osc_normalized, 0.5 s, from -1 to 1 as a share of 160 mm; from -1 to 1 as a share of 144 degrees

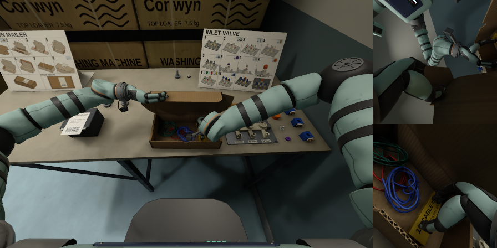R 441 -63 908, 1 0 -100, 100 8 1, 51, tips 12 9 104, 17 71 105, 3 73 105. L 488 89 1083, 48 -84 -25, 75 54 -38, 18, tips 18 -30 102, 15 -66 105, 3 -57 104. Base. Head 0 49. Camera 107 2 1414, 60 0 -80, 0 -100 0

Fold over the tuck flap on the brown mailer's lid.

[0.000, 0.000, 0.000, 0.000, 0.000, 0.000, -0.32, 0.000, 0.000, 0.000, 0.000, 0.000, 0.000, 0.000, 0.000, 0.000, -0.001, 0.006, -0.014, 0.021, -0.037, -0.010, 0.36, -0.001, 0.061, 0.011, 0.002, -0.031, 0.006, 0.000, -0.016, 0.005, 0.000, 0.000, 0.000, 0.000, 0.000]
